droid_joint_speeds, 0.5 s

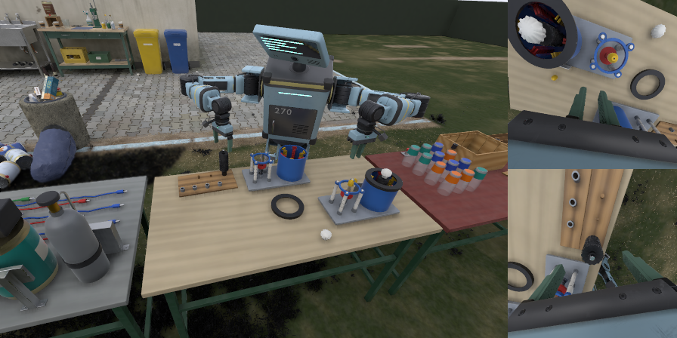R joints 112 73 -95 129 -91 88 -87, 368 -323 204, 1 0 -100, -60 -80 0, 106. L joints 123 65 -95 120 -82 94 85, 408 307 272, 0 0 -100, 50 -86 0, 23. Torso joints 461. Base. Camera 1372 8 833, -79 -13 -59, -19 98 4

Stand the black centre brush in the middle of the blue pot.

[-0.11, -0.01, -0.05, -0.02, -0.10, -0.09, 0.01, 0.38, 0.00, 0.00, 0.00, 0.00, 0.00, 0.00, 0.00, 0.79, 0.000, 0.000, 0.000, 0.000]
